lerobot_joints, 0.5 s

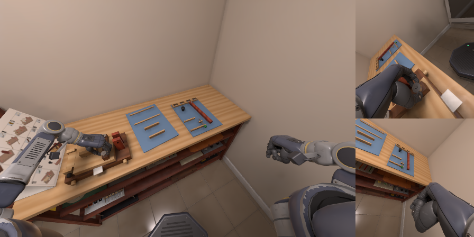R joints 106 42 -52 129 65 -105 -7, 304 -390 261, -1 0 -100, 100 1 -1, 0, tips 21 44 80, 17 48 124, 6 44 75, -10 40 66, -22 38 59. L joints 69 64 -79 66 99 -87 -88, 461 364 117, 0 0 -100, -15 99 0, 22, tips 18 -29 124, 24 -68 125, 5 -65 124, -10 -43 56, -22 -42 51. Torso joints 689. Base. Camera 113 -7 702, 70 -6 -72, -9 -100 0
{"right_j1.pos": 106.3, "right_j2.pos": 42.1, "right_j3.pos": -52.4, "right_j4.pos": 128.6, "right_j5.pos": 65.0, "right_j6.pos": -105.1, "right_j7.pos": -7.0, "right_grip.pos": 0, "right_thumb_x.pos": 21.0, "right_thumb_y.pos": 44.3, "right_thumb_z.pos": 80.4, "right_index_x.pos": 17.2, "right_index_y.pos": 47.8, "right_index_z.pos": 124.5, "right_middle_x.pos": 6.0, "right_middle_y.pos": 43.6, "right_middle_z.pos": 74.6, "right_ring_x.pos": -10.1, "right_ring_y.pos": 40.5, "right_ring_z.pos": 66.3, "right_little_x.pos": -22.0, "right_little_y.pos": 38.5, "right_little_z.pos": 59.5, "left_j1.pos": 69.3, "left_j2.pos": 63.7, "left_j3.pos": -79.0, "left_j4.pos": 66.0, "left_j5.pos": 98.9, "left_j6.pos": -86.9, "left_j7.pos": -88.1, "left_grip.pos": 23, "left_thumb_x.pos": 18.4, "left_thumb_y.pos": -29.0, "left_thumb_z.pos": 124.0, "left_index_x.pos": 24.3, "left_index_y.pos": -68.0, "left_index_z.pos": 125.3, "left_middle_x.pos": 5.5, "left_middle_y.pos": -64.7, "left_middle_z.pos": 123.6, "left_ring_x.pos": -10.4, "left_ring_y.pos": -43.4, "left_ring_z.pos": 55.6, "left_little_x.pos": -22.0, "left_little_y.pos": -42.0, "left_little_z.pos": 50.9, "t1.pos": 688.7, "forward.pos": 0.0, "left.pos": 0.0, "turn_left.pos": 0.0}

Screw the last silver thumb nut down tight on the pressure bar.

{"right_j1.pos": 106.5, "right_j2.pos": 41.8, "right_j3.pos": -52.5, "right_j4.pos": 128.6, "right_j5.pos": 64.9, "right_j6.pos": -105.1, "right_j7.pos": -7.3, "right_grip.pos": 0, "right_thumb_x.pos": 21.0, "right_thumb_y.pos": 43.8, "right_thumb_z.pos": 80.5, "right_index_x.pos": 16.9, "right_index_y.pos": 47.5, "right_index_z.pos": 124.8, "right_middle_x.pos": 5.8, "right_middle_y.pos": 43.9, "right_middle_z.pos": 73.8, "right_ring_x.pos": -10.2, "right_ring_y.pos": 39.9, "right_ring_z.pos": 66.8, "right_little_x.pos": -22.0, "right_little_y.pos": 38.5, "right_little_z.pos": 59.4, "left_j1.pos": 80.3, "left_j2.pos": 58.8, "left_j3.pos": -81.2, "left_j4.pos": 80.7, "left_j5.pos": 89.3, "left_j6.pos": -72.8, "left_j7.pos": -60.8, "left_grip.pos": 31, "left_thumb_x.pos": 16.4, "left_thumb_y.pos": -24.1, "left_thumb_z.pos": 124.0, "left_index_x.pos": 23.9, "left_index_y.pos": -70.2, "left_index_z.pos": 125.3, "left_middle_x.pos": 6.0, "left_middle_y.pos": -69.3, "left_middle_z.pos": 124.7, "left_ring_x.pos": -9.9, "left_ring_y.pos": -40.7, "left_ring_z.pos": 60.3, "left_little_x.pos": -21.1, "left_little_y.pos": -39.9, "left_little_z.pos": 55.5, "t1.pos": 689.6, "forward.pos": 0.0, "left.pos": 0.0, "turn_left.pos": 0.0}
